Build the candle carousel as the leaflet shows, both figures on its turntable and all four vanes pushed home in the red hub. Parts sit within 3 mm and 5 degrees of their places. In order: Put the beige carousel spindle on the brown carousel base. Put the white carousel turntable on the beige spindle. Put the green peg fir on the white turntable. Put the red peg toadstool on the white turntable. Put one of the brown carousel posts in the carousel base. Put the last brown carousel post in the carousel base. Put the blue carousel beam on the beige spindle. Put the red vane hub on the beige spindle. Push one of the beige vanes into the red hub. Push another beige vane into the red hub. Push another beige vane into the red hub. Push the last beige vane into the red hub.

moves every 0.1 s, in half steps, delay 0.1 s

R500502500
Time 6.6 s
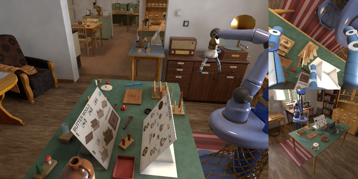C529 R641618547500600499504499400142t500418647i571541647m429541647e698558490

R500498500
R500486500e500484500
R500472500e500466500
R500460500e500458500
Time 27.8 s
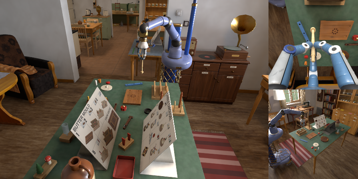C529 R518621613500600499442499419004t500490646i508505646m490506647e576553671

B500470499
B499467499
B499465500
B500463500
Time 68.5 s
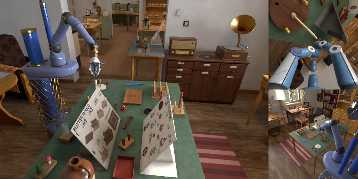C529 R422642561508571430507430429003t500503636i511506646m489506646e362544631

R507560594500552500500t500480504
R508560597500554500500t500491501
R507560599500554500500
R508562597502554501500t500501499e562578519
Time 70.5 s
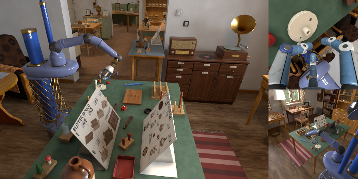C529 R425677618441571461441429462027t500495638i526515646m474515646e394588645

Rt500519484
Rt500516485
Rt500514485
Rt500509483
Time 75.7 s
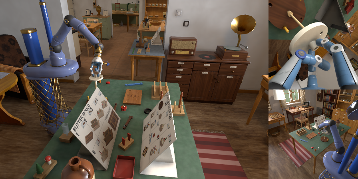C529 R425639556497570429497429430026t500529602i516506649m484504649e366548628

R496508469498480508500
R494510463498478508500
R495510466497480505500
R497512480498488504500
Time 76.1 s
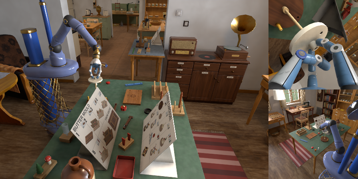C529 R424641550503569428510428431026t500529602i516506649m484504649e365548626

R499516493
R500516500
R499516502
R500516500
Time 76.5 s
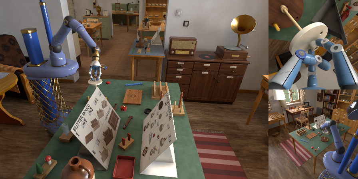C529 R424644548504569428513428432026t500529602i516506649m484504649e366550625

R502516501
R502518501
R500520500
R498532499
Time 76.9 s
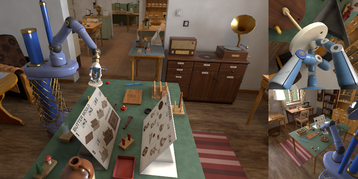C529 R424648548504569428513428432026t500529602i516506649m484504649e368552625

R497550501
R499566502e531536492
R502576501e534544491
R500582500e539550495
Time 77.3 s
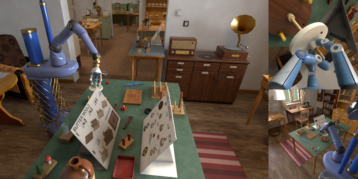C529 R424660548504569428513428432026t500529602i516506649m484504649e373557624

R499580502e538552497
R499566502
R498550499
R500526500
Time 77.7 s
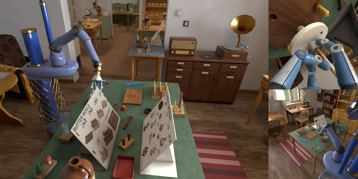C529 R424677548504569428513428432026t500529602i516506649m484504649e381568623

hold
R499500502
hold
hold
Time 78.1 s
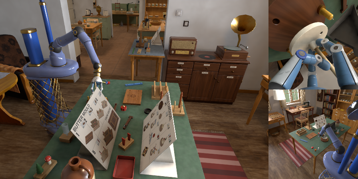C529 R424679548504569428513428432026t500529602i516506649m484504649e383570623

R500508500
R500516500
R500518500
R498518499
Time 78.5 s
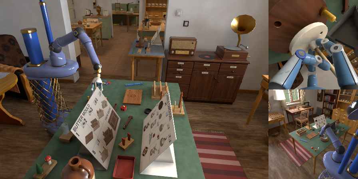C529 R424681548504569428513428432026t500529602i516506649m484504649e383572623

R498518499
R500516500
R500510500
R500504500
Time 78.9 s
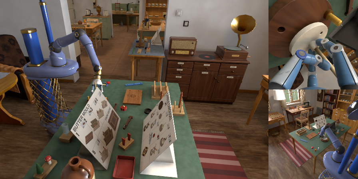C529 R424685548504569428513428432026t500529602i516506649m484504649e385575623

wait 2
Ri507504500m492505500
Ri509505499m492505499
hold
Ri509506499m491506499
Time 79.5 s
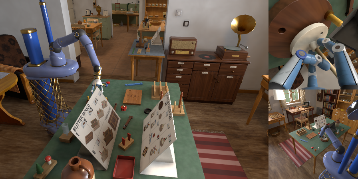C529 R424685548504569428513428432029t500529602i518508649m481505648e385575623

Ri507506499m492508500
Rm495507500
Ri502503499
Rm500502499
